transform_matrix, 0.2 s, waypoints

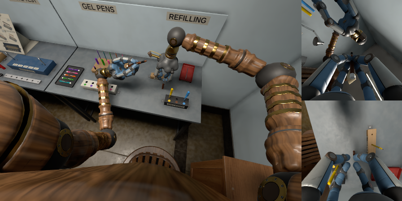R 627 50 148, -1 12 -99, 63 -77 -10, 21, tips 0 -20 178, 20 0 179, 0 20 179, -20 0 179. L 560 205 291, 0 -87 50, 100 0 -1, 6, tips 0 14 179, 13 0 178, 0 -12 179, -14 1 179. Camera 101 16 771, 47 10 -88, 22 -98 0
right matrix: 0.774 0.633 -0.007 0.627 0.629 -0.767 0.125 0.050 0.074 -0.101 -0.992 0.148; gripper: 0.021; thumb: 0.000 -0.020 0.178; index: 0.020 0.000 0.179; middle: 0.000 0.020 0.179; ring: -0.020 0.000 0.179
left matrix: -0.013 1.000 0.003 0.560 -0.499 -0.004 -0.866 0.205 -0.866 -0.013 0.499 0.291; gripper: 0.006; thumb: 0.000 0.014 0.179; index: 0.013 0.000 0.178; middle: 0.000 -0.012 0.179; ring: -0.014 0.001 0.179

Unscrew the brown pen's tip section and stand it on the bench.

right matrix: 0.870 0.494 -0.010 0.610 0.466 -0.814 0.345 0.060 0.162 -0.305 -0.939 0.202
left matrix: -0.013 1.000 0.003 0.560 -0.498 -0.004 -0.867 0.204 -0.867 -0.013 0.498 0.292; gripper: 0.000; thumb: 0.000 0.006 0.174; index: 0.003 0.000 0.173; middle: 0.000 -0.002 0.174; ring: -0.003 0.001 0.173
